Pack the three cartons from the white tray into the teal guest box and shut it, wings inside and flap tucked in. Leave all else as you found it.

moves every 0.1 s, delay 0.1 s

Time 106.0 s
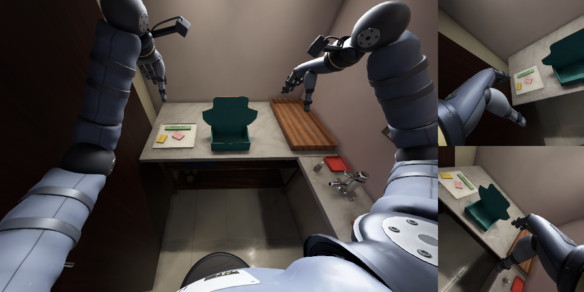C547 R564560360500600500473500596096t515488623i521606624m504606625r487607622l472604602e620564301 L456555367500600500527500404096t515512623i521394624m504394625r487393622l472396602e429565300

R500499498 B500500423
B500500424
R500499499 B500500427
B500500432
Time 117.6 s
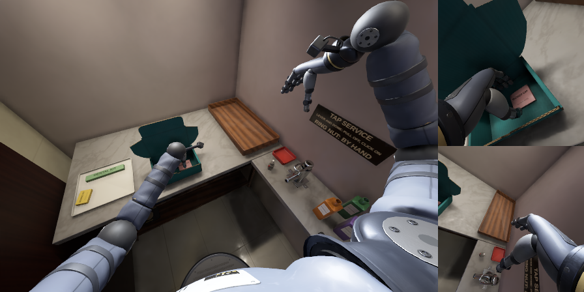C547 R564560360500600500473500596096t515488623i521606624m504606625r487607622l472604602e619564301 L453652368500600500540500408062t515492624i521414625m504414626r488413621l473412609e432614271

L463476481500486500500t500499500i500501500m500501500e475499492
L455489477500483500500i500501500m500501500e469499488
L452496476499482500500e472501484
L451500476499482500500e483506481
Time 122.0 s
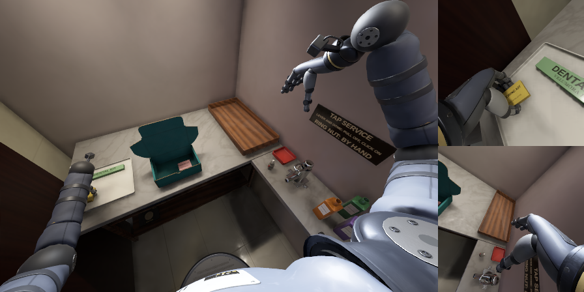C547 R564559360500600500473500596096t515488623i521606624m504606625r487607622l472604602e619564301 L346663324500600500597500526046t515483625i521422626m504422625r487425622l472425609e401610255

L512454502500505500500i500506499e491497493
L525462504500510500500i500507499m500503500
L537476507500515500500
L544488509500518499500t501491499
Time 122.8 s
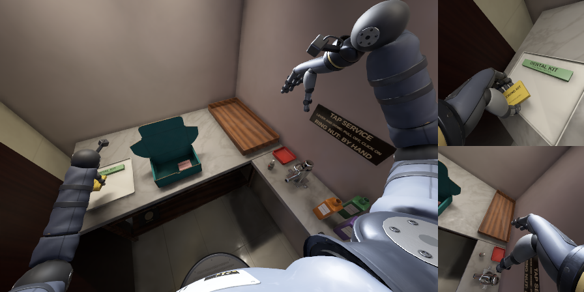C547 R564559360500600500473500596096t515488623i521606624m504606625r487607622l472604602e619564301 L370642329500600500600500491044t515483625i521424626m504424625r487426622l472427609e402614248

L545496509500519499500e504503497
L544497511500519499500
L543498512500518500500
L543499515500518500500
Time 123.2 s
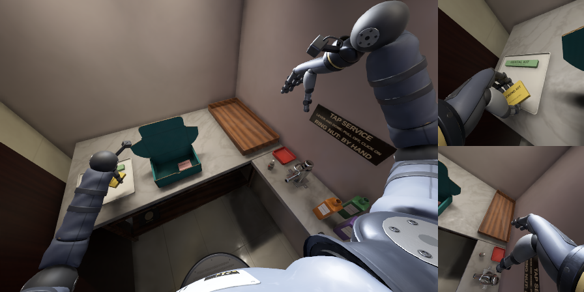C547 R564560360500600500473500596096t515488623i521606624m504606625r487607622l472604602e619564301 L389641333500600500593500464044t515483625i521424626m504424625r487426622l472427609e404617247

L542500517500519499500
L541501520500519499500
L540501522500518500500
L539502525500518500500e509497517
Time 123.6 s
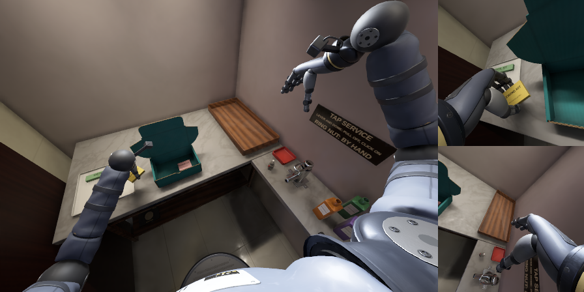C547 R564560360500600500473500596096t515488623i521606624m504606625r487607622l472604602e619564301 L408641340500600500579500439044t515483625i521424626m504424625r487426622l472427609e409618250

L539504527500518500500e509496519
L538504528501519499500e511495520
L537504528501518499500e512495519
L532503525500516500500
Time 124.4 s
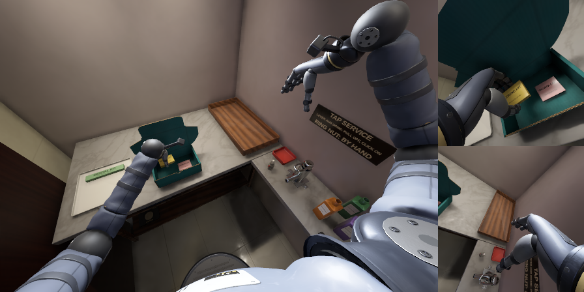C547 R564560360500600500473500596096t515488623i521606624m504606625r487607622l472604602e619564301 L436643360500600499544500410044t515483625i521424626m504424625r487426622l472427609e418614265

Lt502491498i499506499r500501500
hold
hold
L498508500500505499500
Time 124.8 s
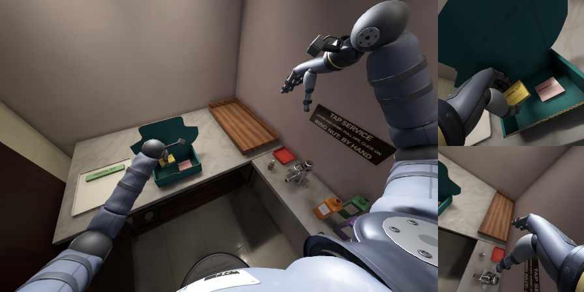C547 R564559360500600500473500596096t515488623i521606624m504606625r487607622l472604602e619564301 L436643360500600500544500410044t516483624i521423626m504424625r487426622l472427609e418614265

L496518500500510499500
L496531500500508500500
L498539499
L500535499
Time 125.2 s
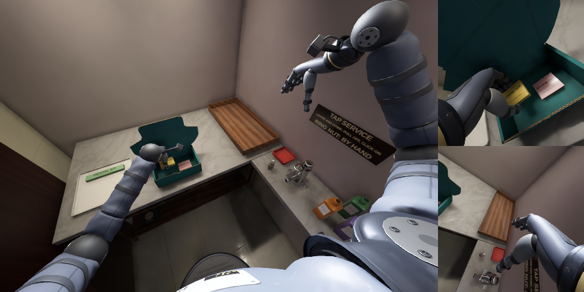C547 R564559360500600500473500596096t515488623i521606624m504606625r487607622l472604602e619564301 L435651361500600500535500406044t516482624i521423625m504424625r487426622l472427609e416615262

L501526500t500494500i500505500r500501500
L501519500t500498500i500502500m500501500
L500515500t500501500i500499500m500499500r500499500l500499500
L499508500t500502500i500498500m500497500r500497500l500497500
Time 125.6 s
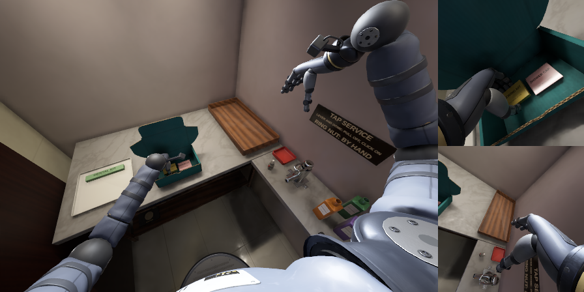C547 R564560360500600500473500596096t515488623i521606624m504606625r487607622l472604602e619564301 L435663360500600500535500406044t516483624i521423626m504425625r487426622l472427609e418617260

Lt500503500i500496500m500496500r500496500l500496500
Lt500504500i500496500m500495500r500495500l500495500
Lt500504500i500496500m500495500r500492500l501492500
L500500499t499503500
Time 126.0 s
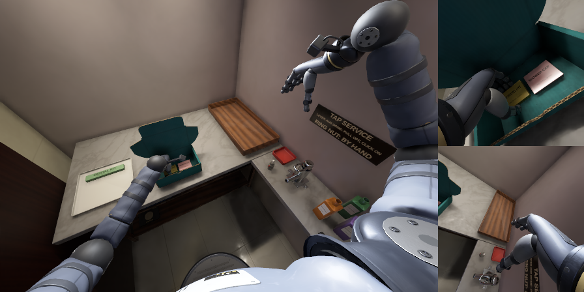C547 R564560360500600500473500596096t515488623i521606624m504606625r487607622l472604602e619564301 L435665360500600500535500406052t516487624i521419626m504420625r487422622l472423609e419618260

Ll500494500
L500495500
L500482500
L500468499
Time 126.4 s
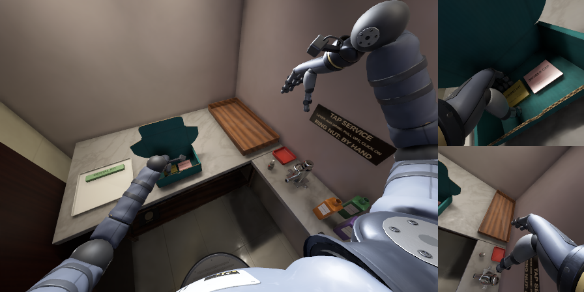C547 R564560360500600500473500596096t515488623i521606624m504606625r487607622l472604602e619564301 L435665360500600500535500406057t515489624i521417626m504417625r487416622l473415610e419618260

L500457498e489491506
L496453494t500495500i500504500m500505500r500505500l500504500
L484459486
L472472478t500499500i500500499m499500500l500504500
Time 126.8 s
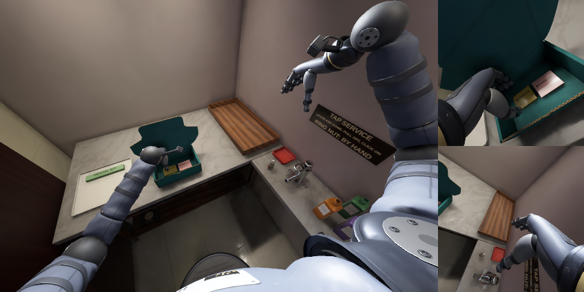C547 R564560360500600500473500596096t515488623i521606624m504606625r487607622l472604602e619564301 L434648359500600501535501406056t515489624i521418626m504418625r487417622l473416610e414615261

L463486472499499500500t500494500i500502500m500501500
L458496470t500499500
L455499472500498500500t500495500i500504500m500503500
L454500476t499502500i500501500m500501500
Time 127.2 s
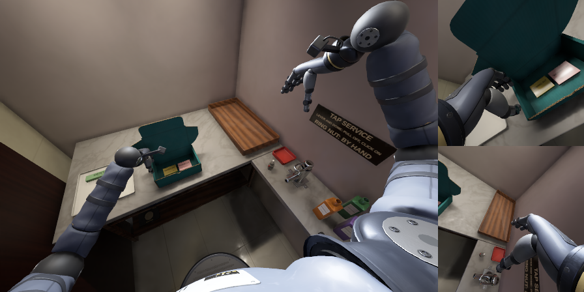C547 R564560360500600500473500596096t515488623i521606624m504606625r487607622l472604602e619564301 L420640348500600500536500407047t516483624i521421626m504421625r487421622l473419610e404614251

L452502483500499500500
L449505491500498500500
L448507500t500501500
L449508508499498500500
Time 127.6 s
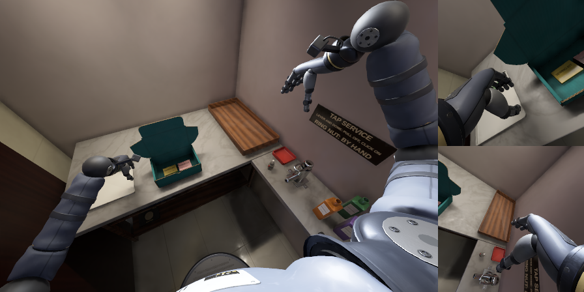C547 R564560360500600500473500596096t515488623i521606624m504606625r487607622l472604602e619564301 L399641340500600500538501408047t515485624i521422626m504422625r487421622l473419610e394611240

L451508515500498500500
L452510517500498500500
L452510518
L452510519501498500500
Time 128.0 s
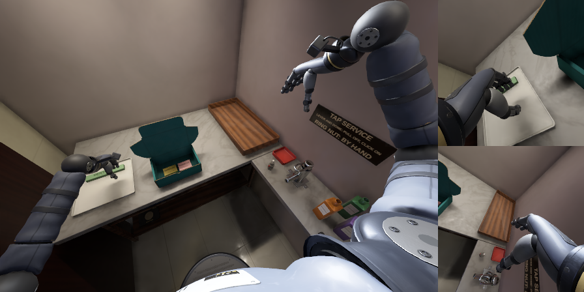C547 R564560360500600500473500596096t515488623i521606624m504606625r487607622l472604602e619564301 L377645345500600500541499409048t515485624i521422626m504422625r487421622l473419610e390606243

L452510519
L456509518500498501500
L464507515
L475505511
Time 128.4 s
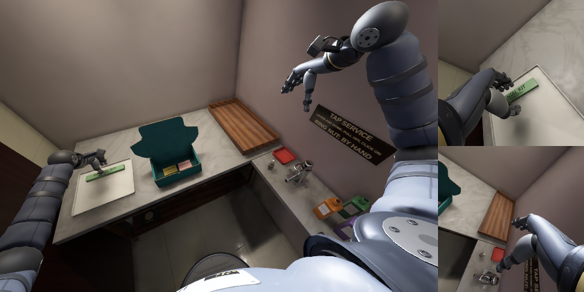C547 R564560360500600500473500596096t515488623i521606624m504606625r487607622l472604602e619564301 L357649353501600500543499410048t515485624i521422626m504422625r487421622l473419610e390600255

L488503505
hold
hold
hold
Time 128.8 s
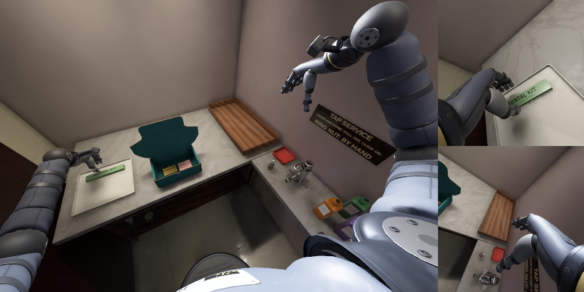C547 R564560360500600500473500596096t515488623i521606624m504606625r487607622l472604602e619564301 L350651356500600500543500410048t515485624i521422626m504422625r487421622l473419610e391596261

L500509501
L500519501t500496500i500505500m500504500r500504500l500502500
L500524500t500495500m500505500r500505500l500503500
L499525499t500495500i500506500m500505500r500505500
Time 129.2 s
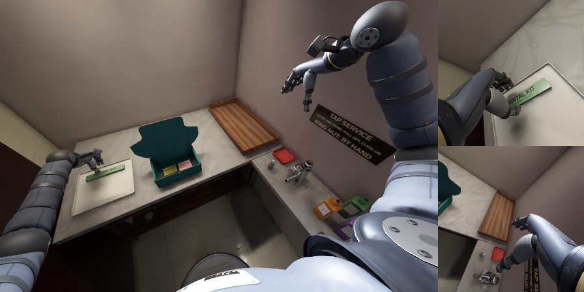C547 R564560360500600500473500596096t515488623i521606624m504606625r487607622l472604602e619564301 L350655356500600500543500410046t515484624i521423626m504423625r487422622l473420610e392597262

L500524500t500496500i500506500m500505500r500506500l500503500
L500520500t500496500i500506500m500505500r500506500l500503500
L500512500t500496500i500506500m500505500r500506500l500503500
Lt500496500i500506500m500505500r500506500l500503500
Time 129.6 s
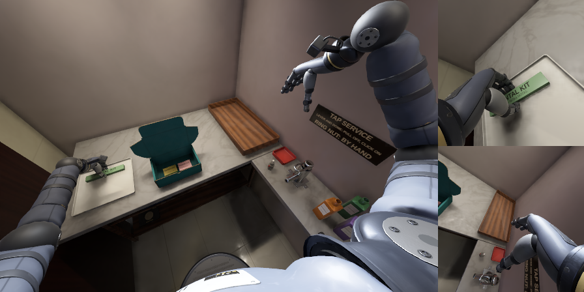C547 R564560360500600500473500596096t515488623i521606624m504606625r487607622l472604602e619564301 L350665356500600500543500410033t515478624i521431626m504430625r487429622l473424610e395597266

Lt500501500i500501500m500505500r500506500l500503500
L500501499500499500500m500502500r500506500l500504500
Lt500494499i500504499m500500499r500501499l500511500
Lt501488498i500507498m500501499r500503499
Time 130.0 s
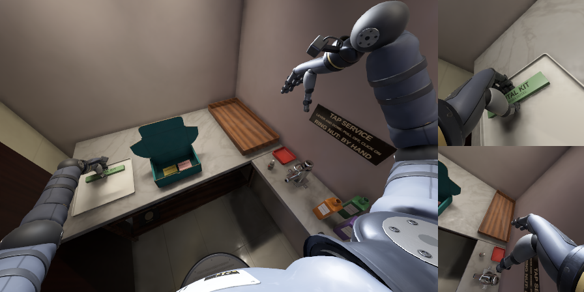C547 R564560360500600500473500596096t515488623i521606624m504606625r487607622l472604602e619564301 L350666356500600500544500410030t515480625i521434626m504435626r487436622l473428610e396597266

R498501501t500504501i500496501m500496500r500496500l500497502 L500499500
R489507506499499502500t500512501i500488501m500488500r500488500l500491505 L500486500r501502499
R479514511498499504500i500486501m500488500r500488500 L500471500t500490498r501502499
R469520516498498505500t500512500i500489500m500488500r500489500l501491504 L504458498
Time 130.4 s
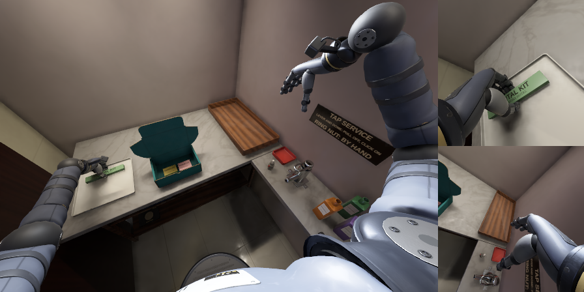C547 R562561361499600499472500596092t515493624i521599626m504601625r488601622l472601604e618565302 L350664356500600500544500410028t516478625i521435625m504435625r487436622l473437610e395597265

R462524519498498506500t500512500i500489500m500488500r500488500l501490503 L513453496r500501500e483500478
R460526521498498507500t500513500i500489500m500488500r500488500l500490502 L527462490
R460526521498497508500t500513500i500489500m500488500r500488500l500488501 L541477484
R460526521498497508500t500511500i500488500m500488500r500488500l500488500 L549488480
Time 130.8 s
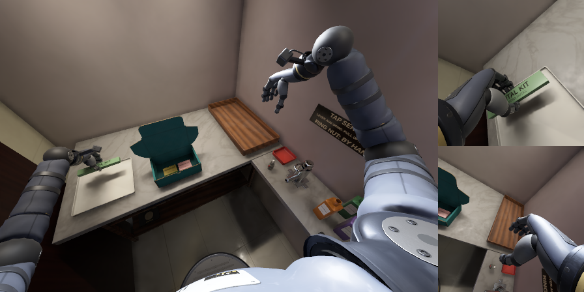C547 R547570369490599496470501595060t515509624i521583626m504585625r488585622l473587609e609572310 L356646354499600500544501410028t516477624i521435625m504434625r488435622l473438610e389598255

R460526521498498507500t500510500i500489500m500488500r500488500l500489500 L552492480
R459527521498498507500t500508500i500494500m500495500r500495500l500496500 L552495480
R459527521498497507500t500502500i500497500m500496500r500496500l500497500 L552496480
R460526521498497507500t500499500m500499500l500498500 L553497483
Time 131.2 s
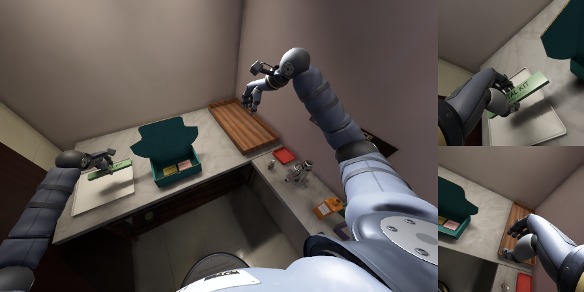C547 R528582378480598491466502594034t515522624i521570626m504571625r488571622l472574609e597579316 L377642346499600501544501410028t516477624i521435625m504434625r488435622l473438610e389605244

R460526521498498507500t500505499i500496499m500497499 L555497488
R460527521497498507500t500502500i500499500m500499500 L556498496
R460527521497498508500t500506499i500497499m500498499 L555500505
R460526522498498508500t500499500i500502500m500501500 L552502515
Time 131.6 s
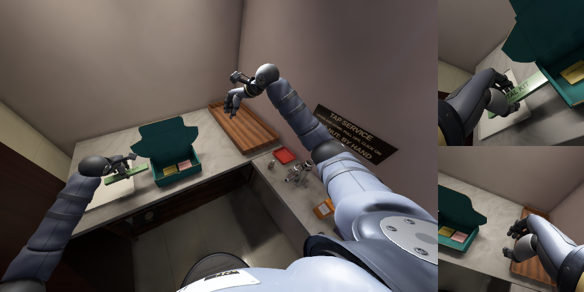C547 R510593387471594485461502592028t515525624i521568625m504569625r488570622l472572609e584585321 L400640340499600501544501410028t516477624i521435625m504434625r488435622l473438610e394611241

R460527522498498507500m500501500 L550502522
R460526521498498507500 L548503528
R461525520498498507500 L546504531
R467521518499498506500 L545504531t499491498r500502499e531497534
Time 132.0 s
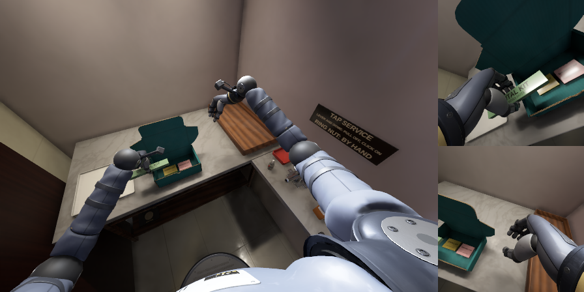C547 R493605395461590480458502591030t515525624i521569625m504569625r488570622l472572609e568588323 L422641349500600500544500410028t516477624i521435625m504434625r488435622l473438610e407615253

R475516514499499505500 L544503530e530494532
R486509508 L538502526
R496502503501500501500 L530502520
L516501510
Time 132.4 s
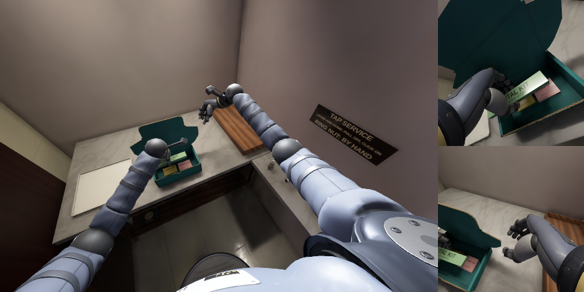C547 R481612401455587477456501590030t515525624i521569625m504570625r488570622l472572609e556587325 L440643362500600500544500410028t515477624i521435625m504434625r487436621l473438610e420613267

L505500503
hold
hold
hold
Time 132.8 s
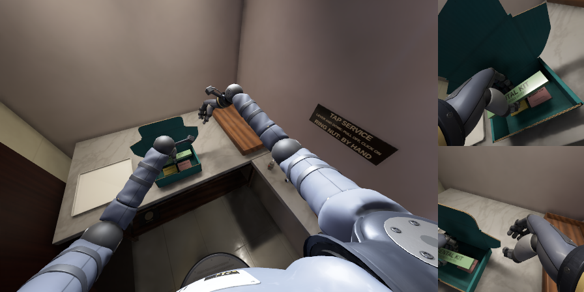C547 R481612401455587478456500590030t515525624i521569625m504570625r488570622l472572609e556588325 L445643365500600500544500410028t515477624i521435625m504434625r487436621l473438610e423613270

hold
hold
hold
hold
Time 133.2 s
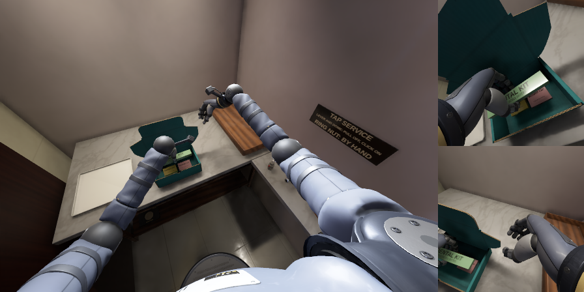C547 R481612401455587478456500590030t515525624i521569625m504570625r488570622l472572609e556588325 L444644365500600500544500410028t515477624i521435625m504434625r487436621l473438610e423613270

R501500500 L499510501
L499520502500501500500
L499528502
L499530503500501500500
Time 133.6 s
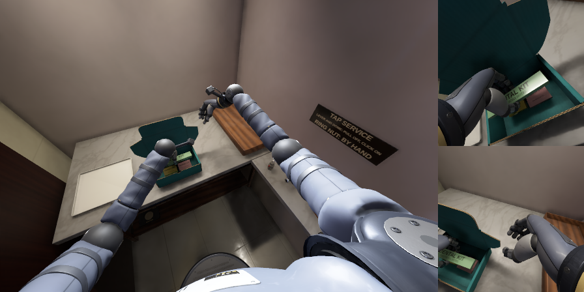C547 R481612401455587478456500590030t515525624i521569625m504570625r488570622l472572609e556588325 L444649365500600500543500410028t515478624i521435625m504434625r487436621l473438610e424613269

L499526502500501500500
L500519501t499493499i500504499r500501500
L500514500t500498500i500501500r500501500
L500511500t500501500i500499500m500499500r500499500l500499500
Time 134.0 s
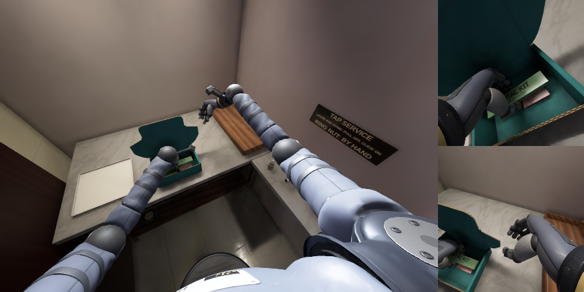C547 R481612401455587478456500590030t515525624i521569625m504570625r488570622l472572609e557588325 L444660366500600500542500409028t515478624i521435625m504434625r487435622l473438610e426615268

L500506500t500502500i500498500m500497500r500498500l500497500
Lt500503500i500497500m500496500r500496500l500496500
L500500499t500504500i500496500m500495500r500495500l500495500
Li500492500m500493500r500491500l500487500
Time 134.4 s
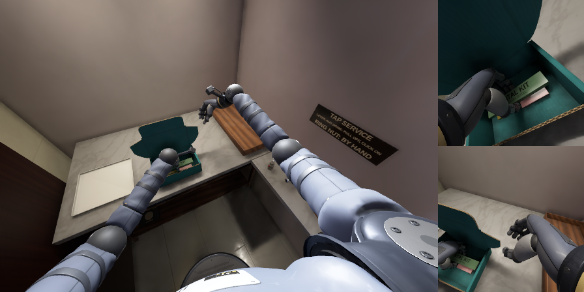C547 R481612401455587478456500590030t515525624i521569625m504570625r488570622l472572609e557588325 L444662366500600500542500409034t515481625i521432626m504431625r487432622l473434610e426615268

Lt500501500l500489500
Lt500499500
R499500500 L500495500
R498500499 L501482500
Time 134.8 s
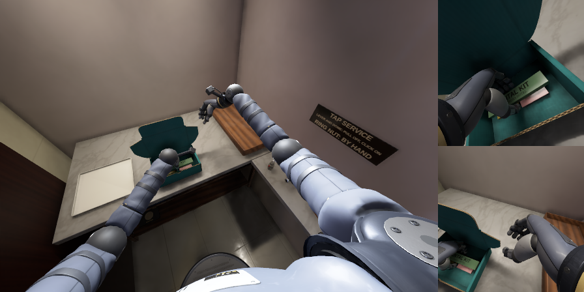C547 R481612401455587478456500590030t515525624i521569625m504570625r488570622l472572609e556588325 L444662366500600500542500409042t515482625i521425626m504425625r487424622l473423610e426615267

R496500499 L500468499e491495503
R495500499 L497457496501501499500e487493503
R495500499 L490453493501501497500t500494500i500505500m500504500r500505500l500503499e483494499
R495500498 L480455489503500494500e478496493
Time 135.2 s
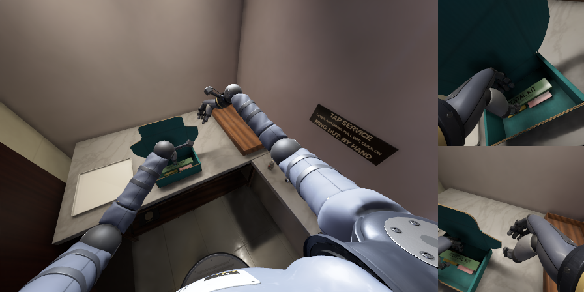C547 R480612401455587478456500590030t515525624i521569625m504570625r488570622l472572609e555588325 L443647365501600501542501409042t515482625i521425626m504425625r487424622l473423610e423614268

R494501498 L471459486504499491500i500505500m500504500r500505500l500504500
R493500498 L465463483505499489500t500496499m501500500l500503500
R492500498501500500500 L462466482505500489500t500499500m500501500
R493501499 L461467482505500489500m500502500
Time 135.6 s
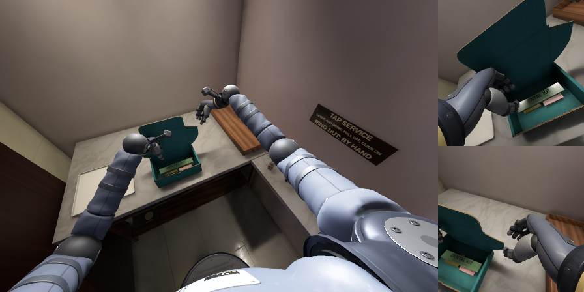C547 R477612401455587478456500590030t515525624i521569625m504570625r488570622l472572609e554588325 L431630359514599508543501410030t515475624i521431626m504429625r487430622l473428609e412613263

R494501499 L461468484506500488500
R495501499 L460469487506499488500
R494500499 L459473496505499488500
R495501499 L459483512505500488500
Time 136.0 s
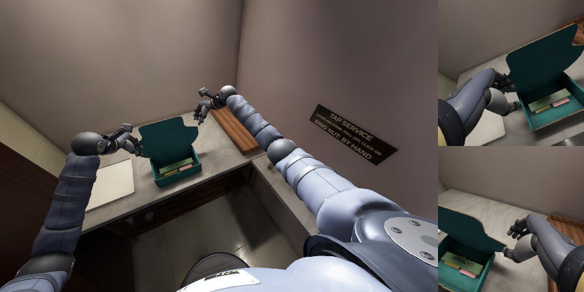C547 R475613400456587479456500590030t515525624i521569625m504570625r488570622l472572609e553588325 L414616353531594516544501410030t515476625i521431626m504431625r487430622l473428609e401611254

R496501499501500501500 L463493524505500490500
R497501500 L472500528504499493500
R498500500 L484503522503499496500
L493502511501500498500
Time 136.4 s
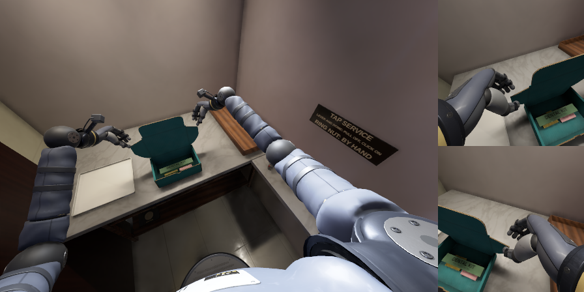C547 R473613400455587479456498590030t515525624i521569625m504570625r488570622l472572609e552588324 L401613362543587522544501410030t515475625i521431626m504431625r487430622l473428609e398607257

hold
hold
R500500500
hold
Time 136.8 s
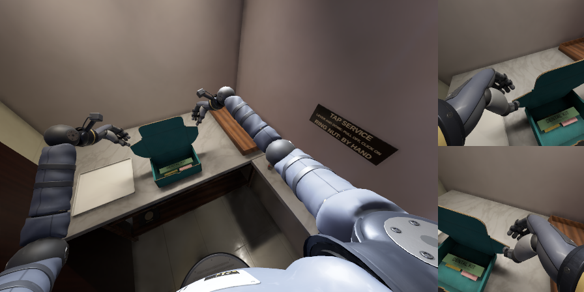C547 R473613400455587479456498590030t515525624i521569625m504570625r488570622l472572609e551588325 L400613364544587522544501410030t515475625i521431626m504431625r487430622l473428609e398605259

hold
R499500500
hold
hold
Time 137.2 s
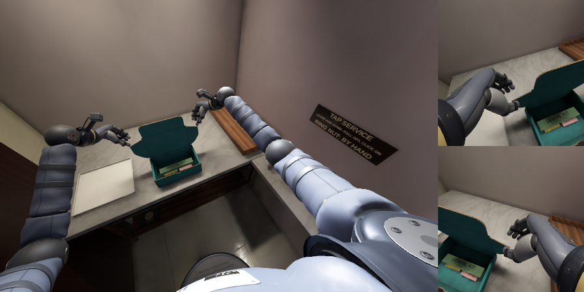C547 R472613400455587479456498590030t515525624i521569625m504570625r488570622l472572609e551588325 L400613364544587522544501410030t515475625i521431626m504431625r487430622l473428609e398606259

hold
R497507498 L504507502
R493514496499500500500t500503500i500497500m500497500r500495500l500496500 L507514504t500495500i500505500m500503501r500505500l500504500
R491519495t500504500i500496500m500496500l500495500 L509519504m500504501l500505500
